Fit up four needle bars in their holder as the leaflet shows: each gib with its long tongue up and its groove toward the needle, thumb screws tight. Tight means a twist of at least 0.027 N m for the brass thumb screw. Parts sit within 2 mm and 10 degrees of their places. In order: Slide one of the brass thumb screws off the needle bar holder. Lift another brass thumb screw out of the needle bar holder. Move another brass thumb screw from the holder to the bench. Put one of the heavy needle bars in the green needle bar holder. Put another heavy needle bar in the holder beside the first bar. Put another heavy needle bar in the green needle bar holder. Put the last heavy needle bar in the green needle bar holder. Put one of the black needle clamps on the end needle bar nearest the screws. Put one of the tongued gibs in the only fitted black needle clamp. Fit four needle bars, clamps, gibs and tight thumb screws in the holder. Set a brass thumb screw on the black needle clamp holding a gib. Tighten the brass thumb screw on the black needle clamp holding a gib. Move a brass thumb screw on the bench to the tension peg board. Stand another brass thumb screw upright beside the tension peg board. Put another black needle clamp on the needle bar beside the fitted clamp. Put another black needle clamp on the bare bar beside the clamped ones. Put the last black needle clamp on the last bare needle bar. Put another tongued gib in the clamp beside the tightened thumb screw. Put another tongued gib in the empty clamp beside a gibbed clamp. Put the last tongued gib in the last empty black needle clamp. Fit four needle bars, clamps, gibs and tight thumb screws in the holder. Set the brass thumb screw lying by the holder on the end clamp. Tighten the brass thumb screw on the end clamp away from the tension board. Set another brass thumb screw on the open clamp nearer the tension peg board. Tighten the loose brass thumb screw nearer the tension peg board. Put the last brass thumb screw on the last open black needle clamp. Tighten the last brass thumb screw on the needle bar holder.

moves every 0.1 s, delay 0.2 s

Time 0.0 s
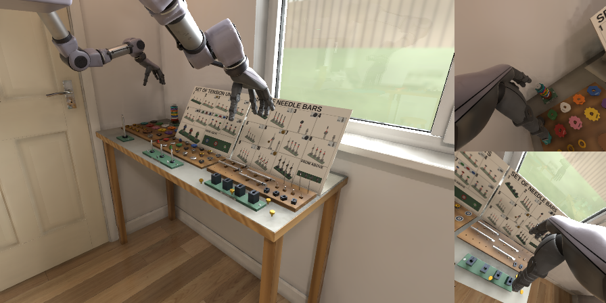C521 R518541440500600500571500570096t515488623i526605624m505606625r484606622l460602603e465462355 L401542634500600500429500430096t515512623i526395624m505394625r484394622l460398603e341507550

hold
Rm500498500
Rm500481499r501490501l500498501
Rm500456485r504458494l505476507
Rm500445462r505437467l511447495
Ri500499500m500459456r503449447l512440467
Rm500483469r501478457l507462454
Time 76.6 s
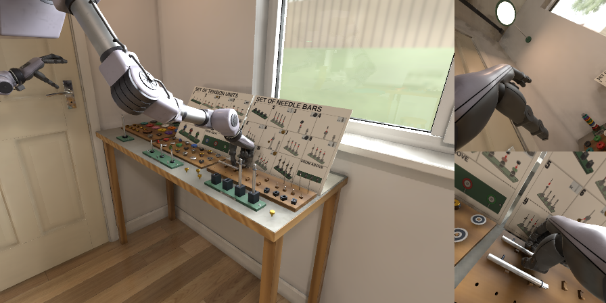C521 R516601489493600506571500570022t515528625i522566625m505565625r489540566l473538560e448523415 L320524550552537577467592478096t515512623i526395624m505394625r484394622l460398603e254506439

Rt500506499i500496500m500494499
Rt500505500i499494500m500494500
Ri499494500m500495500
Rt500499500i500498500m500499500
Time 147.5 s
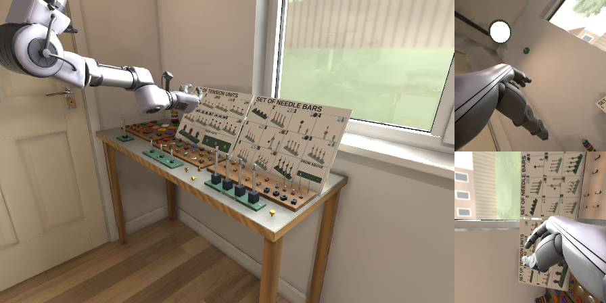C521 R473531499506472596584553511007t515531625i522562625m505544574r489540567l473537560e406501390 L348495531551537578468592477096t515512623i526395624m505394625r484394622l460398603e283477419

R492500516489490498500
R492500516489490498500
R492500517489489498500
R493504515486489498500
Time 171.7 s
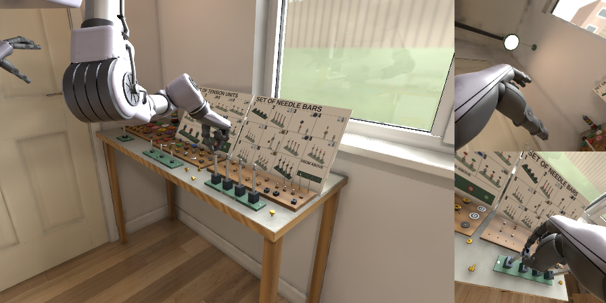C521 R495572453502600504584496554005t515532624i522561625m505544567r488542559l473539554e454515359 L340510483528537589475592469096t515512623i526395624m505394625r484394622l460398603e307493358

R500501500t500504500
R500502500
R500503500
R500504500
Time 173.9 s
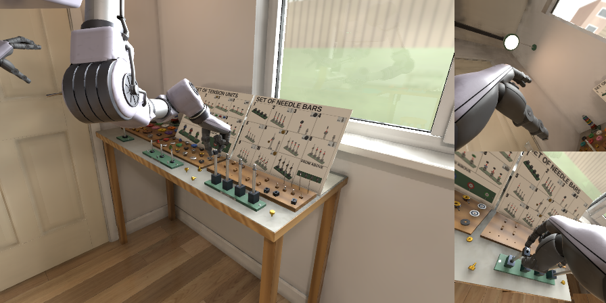C521 R495576453502600504584496554011t514528625i522566625m505544568r489541560l473538555e454516359 L340510483528537589475592469096t515512623i526395624m505394625r484394622l460398603e307493358

Rm500500503r500500502l500500502
R500499500
R500498500r500500501l500500501
R500496500
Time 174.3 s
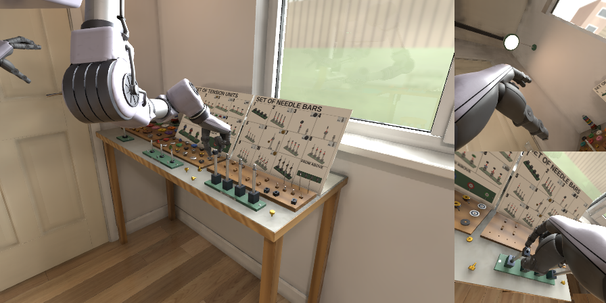C521 R495576453502600504584496554013t515526625i522566625m505544573r489540565l473538559e454516359 L340510483528537589475592469096t515512623i526395624m505394625r484394622l460398603e307493358

R500493500
R500492500
R500492500
R500492500
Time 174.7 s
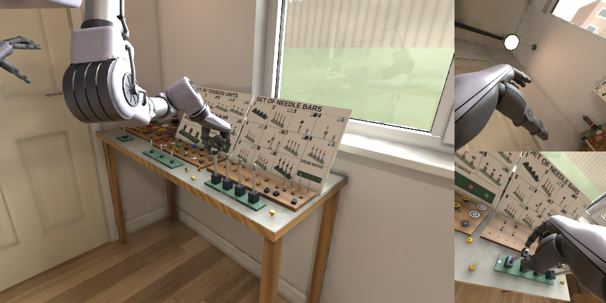C521 R495574454502600504584496554013t515526625i522566625m505544574r489540566l473538560e454516359 L339510483528537589475592469096t515512623i526395624m505394625r484394622l460398603e307493358

R500494500
hold
R500499500
hold
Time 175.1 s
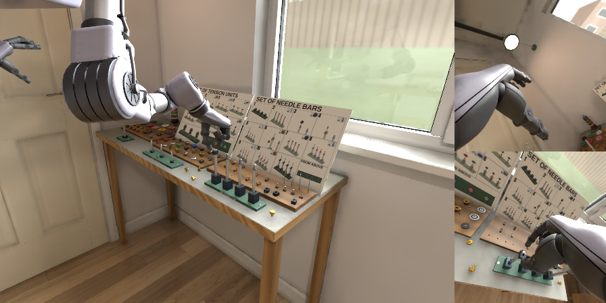C521 R495571453502600504584496554013t515526625i522566625m505544574r489540566l473538560e454515359 L340510483528537589475592469096t515512623i526395624m505394625r484394622l460398603e307493358

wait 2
R506497498500501499500t500505500i500498501
R513494495500502499500t500506500i500497501
R525492491500504500500t500506500i500496500
R536493487500506500500t500505500i500493500
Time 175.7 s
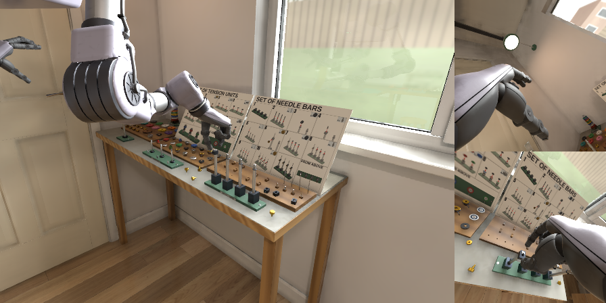C521 R496570453502600504584496554013t515527625i522566625m505544574r489540566l473538560e455515358 L339510483528537589475592469096t515512623i526395624m505394625r484394622l460398603e307493358

R549494483500507500500t500506498i499493498
R556497481500508500500t500501500i500498500
R559501480500508499500t499500500i500499500
R558505480500507499500t500499501i500501501
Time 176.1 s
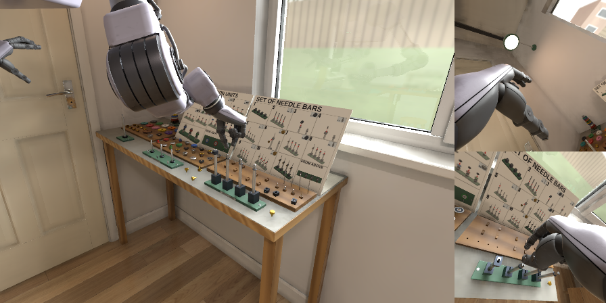C521 R510567448503600504588496547001t515535624i521559626m505544574r489540566l473538560e478505353 L339510483528537589475592469096t515512623i526395624m505394625r484394622l460398603e307493358

R557510480500507500500
R556514481501507500500
R553520482501507499500
R551526482500507499500
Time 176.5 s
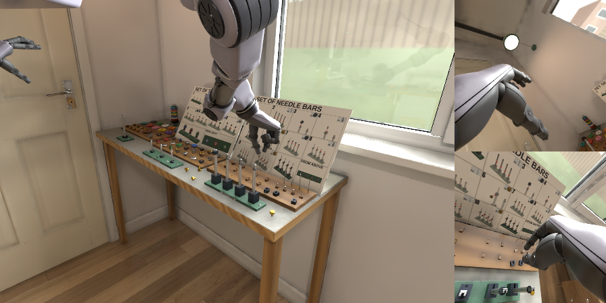C521 R535570439503600504592496538001t515535625i521559626m505544574r489540566l473538560e509482356 L340510483528537588475592469096t515512623i526395624m505394625r484394622l460398603e307493358

R543533485500507499500
R534538488500506499500
R522539491500505500500
R513535495
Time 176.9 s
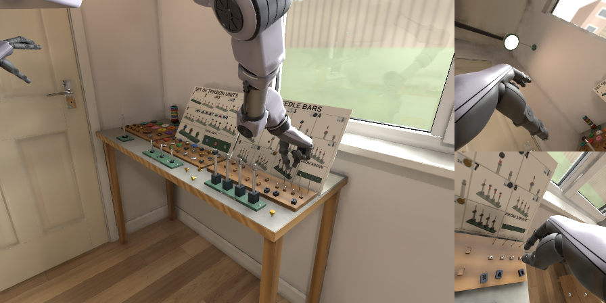C521 R556580431504600504596495528001t515535625i521559626m505544574r489540566l473538560e510484360 L340510483528537589475592469096t515512623i526395624m505394625r484394622l460398603e307493358

R505524498500501499500
R501515500
R500506500
hold
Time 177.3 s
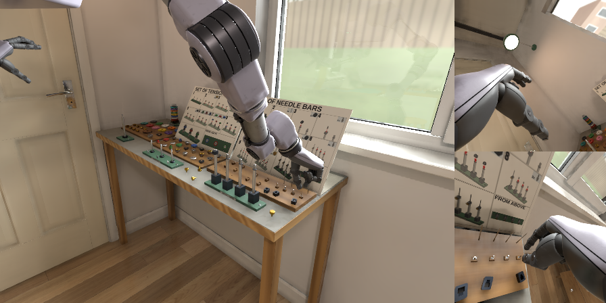C521 R563594428504600504597495524001t515535625i521559626m505544574r489540566l473538560e501498365 L339510483528537589475592469096t515512623i526395624m505394625r484394622l460398603e308493358

hold
hold
R499502500
R500505500
R500507501
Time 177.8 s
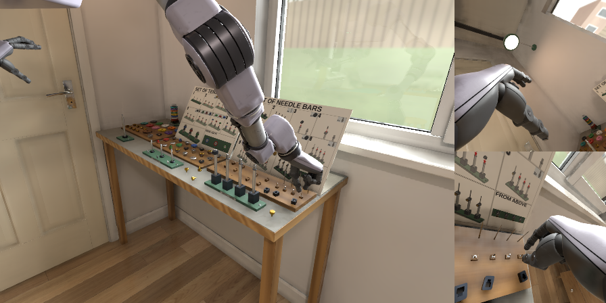C521 R563595428505600504597494524001t515535625i521559626m505544574r489540566l473538560e500500365 L339510483528537589475592469096t515512623i526395624m505394625r484394622l460398603e307493358

R500508501
R500507500
R500506499
R500504500
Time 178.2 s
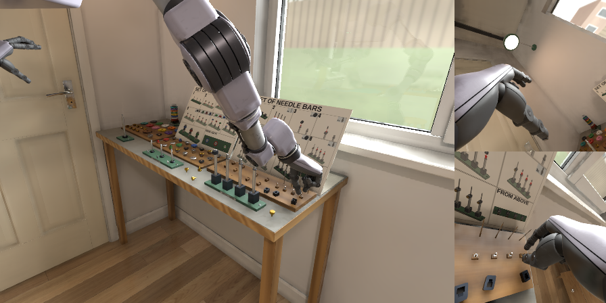C521 R563598429505600504597494524001t515535625i521559626m505544574r489540566l473538560e499502367 L340510483528537589475592469096t515512623i526395624m505394625r484394622l460398603e307493358

R500503500
hold
hold
hold
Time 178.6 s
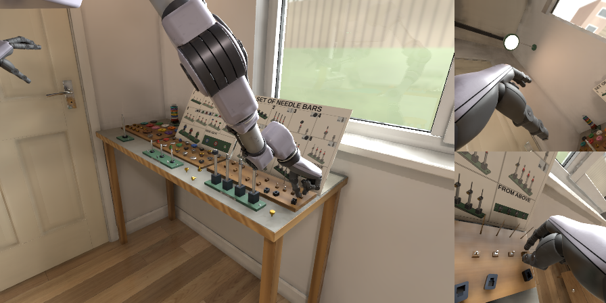C521 R563600428505600504597494524001t515535625i521559626m505544574r489540566l473538560e497504368 L339510483528537589475592469096t515512623i526395624m505394625r484394622l460398603e307493358

Rt500505500i500495500
Rt500506500i500494500
Rt500506500i500493500
Rt500503499i500496499
Rt500505498i499494497m500500498r500501498l500500498
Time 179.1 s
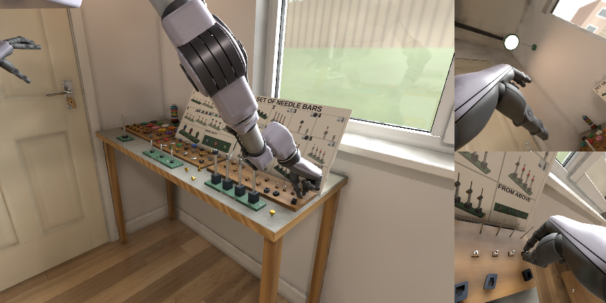C521 R563600428505600504597494524000t515539625i521554626m505544574r489540566l473538560e497504368 L340510483528537589475592469096t515512623i526395624m505394625r484394622l460398603e307493358

Rm500500497r500500497
Rt501506498i500495498m500500497r500500497l500500497
Rm500500497r500500497
Rm500500497l500501498
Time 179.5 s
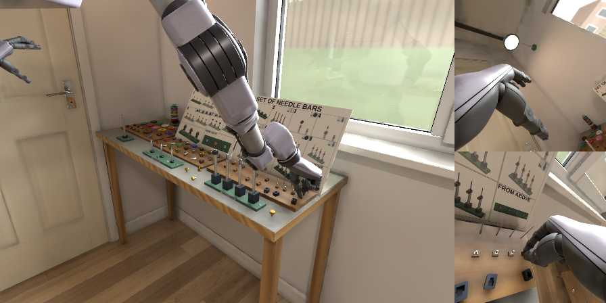C521 R563600428505600504597494524000t514541624i521552625m505544572r489540564l473538558e497504368 L340510483528537589475592469096t515512623i526395624m505394625r484394622l460398603e307493358

R500499500r500501498
R500498500
R500496500
R500493500
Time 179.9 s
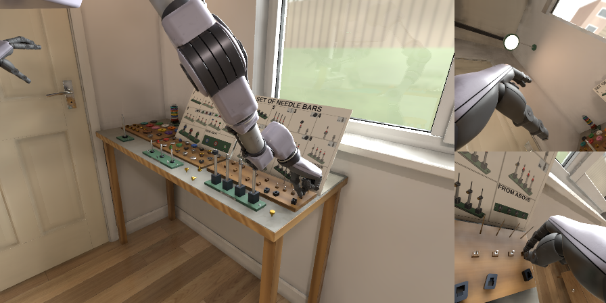C521 R563600428505600504597494524000t514541624i521553625m505544569r489541561l473539556e497504368 L339510483528537589475592469096t515512623i526395624m505394625r484394622l460398603e307493358

R499488501
R498482502
R492474503
R485467505
